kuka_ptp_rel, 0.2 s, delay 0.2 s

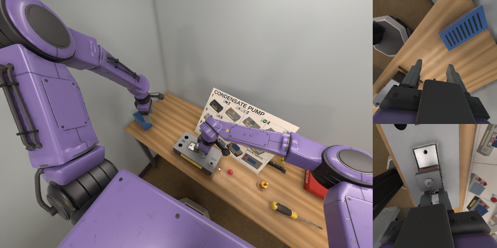R joints 91 7 75 95 63 89 160, 399 69 96, 0 0 -100, 99 -13 0, 20. L joints 152 25 -18 111 -10 -42 117, 431 426 151, 0 0 -100, 89 45 0, 60. Torso joints 800. Base. Camera 116 34 688, 54 27 -80, 45 -89 0

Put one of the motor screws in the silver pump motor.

R: PTP_REL {A1 0.10, A2 0.08, A3 0.06, A4 -0.14, A5 0.12, A6 0.07, A7 -0.28}
R: GRIP(19.6)
